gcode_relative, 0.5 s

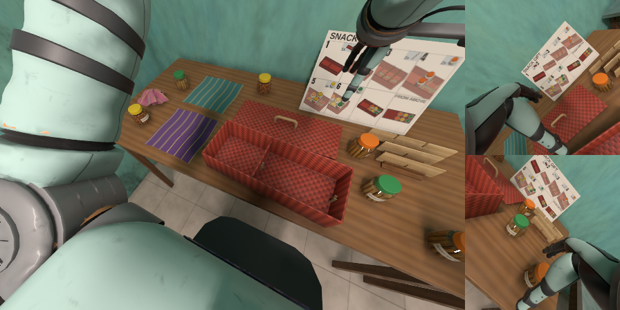R 301 -407 160, 0 0 -100, 100 0 0, 81, tips 13 -10 103, 18 89 104, 3 90 105. L 489 -52 338, 0 0 -100, -100 0 0, 81, tips 13 10 103, 18 -89 104, 3 -90 105. Base. Head 26 52. Camera 128 25 543, 45 27 -85, 43 -90 -6

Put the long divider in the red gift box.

T1 G91 G1 X0.0 Y2.2 Z0.9
T2 G91 G1 X0.0 Y2.6 Z0.1
M100 (base) 1.6 -20.0 0.0
